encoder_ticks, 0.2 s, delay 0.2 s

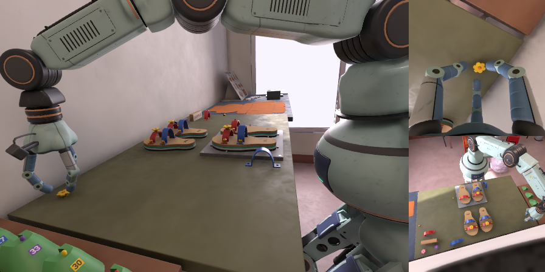R joints -24 63 42 -6 63 34, 630 279 36, 7 0 -100, 99 -14 7, 39, tips 0 -27 147, 24 14 147, -24 14 147. Torso joints 261. Base. Camera 161 571 254, 33 -90 -29, -94 -32 -8
1780,2770,2523,1985,2767,2432,39,0,-27,147,24,14,147,-24,14,147,261,0,0,2048

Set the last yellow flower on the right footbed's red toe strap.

1787,2878,2302,2007,2920,2609,39,0,-27,147,24,14,147,-24,14,147,261,0,0,2048
